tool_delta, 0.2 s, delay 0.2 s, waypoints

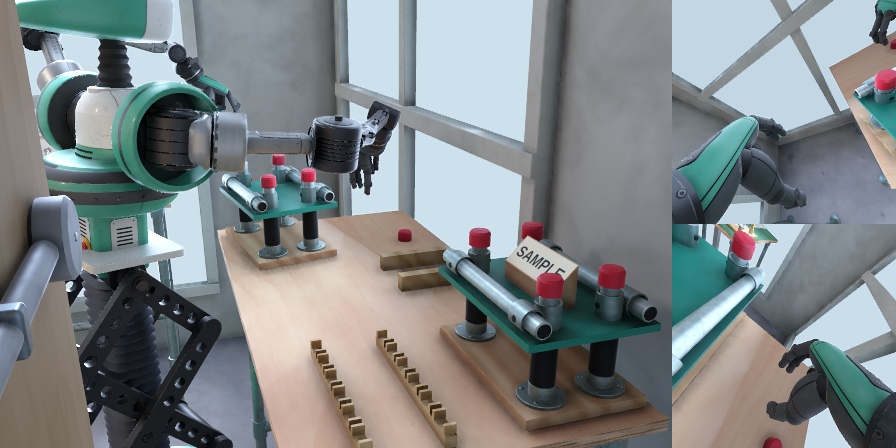R 55 428 1592, 0 100 -1, -34 0 94, 52, tips 15 13 125, 24 80 125, 6 80 125, -10 40 66, -22 39 59. L -341 283 1818, 0 100 1, -85 0 -53, 87, tips 15 4 124, 24 -98 125, 6 -98 125, -10 -41 66, -21 -39 59. Base. Camera 566, -1 32 95, 100 3 0

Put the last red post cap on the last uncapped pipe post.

R415435567499499538499t500500499i500500500m500500500r500500500l500500499 L500500500500500500501t500501501i500500500m500500500l500500500 B500500500
